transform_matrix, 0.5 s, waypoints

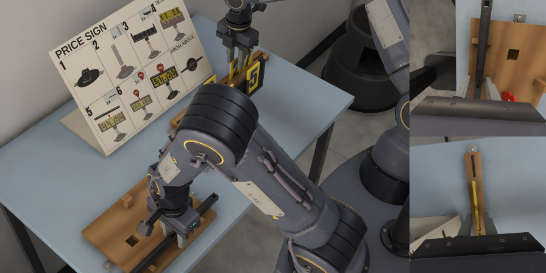R 599 -229 76, 0 0 -100, -100 0 0, 26. L 359 283 39, 0 0 -100, 100 0 0, 34. Base. Camera -99 715 1086, 43 -50 -75, -76 -65 0
right matrix: -0.003 -1.000 0.001 0.599 -1.000 0.003 0.003 -0.229 -0.003 -0.001 -1.000 0.076; gripper: 0.026
left matrix: -0.002 1.000 0.002 0.359 1.000 0.002 -0.002 0.283 -0.002 0.002 -1.000 0.039; gripper: 0.034
base: 0.000 0.000 0.000

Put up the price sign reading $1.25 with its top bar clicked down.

right matrix: -0.003 -1.000 0.001 0.599 -1.000 0.003 0.003 -0.230 -0.003 -0.001 -1.000 0.075; gripper: 0.000
left matrix: -0.002 1.000 0.000 0.359 1.000 0.002 -0.002 0.283 -0.002 0.000 -1.000 0.039; gripper: 0.000
